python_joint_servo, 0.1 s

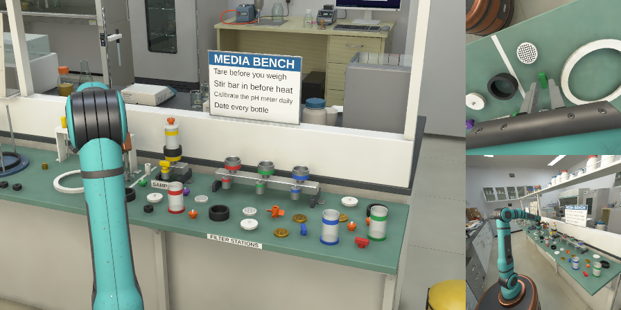R joints -34 8 103 0 69 41, 605 372 48, 0 0 -100, 12 99 0, 21. Camera -781 -561 796, 87 31 -38, 33 -94 -1
arm.servo_j([-0.600, 0.136, 1.791, -0.001, 1.208, 0.718])
arm.gripper.move(0.021)

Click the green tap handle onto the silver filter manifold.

arm.servo_j([-0.602, 0.143, 1.810, -0.002, 1.182, 0.727])
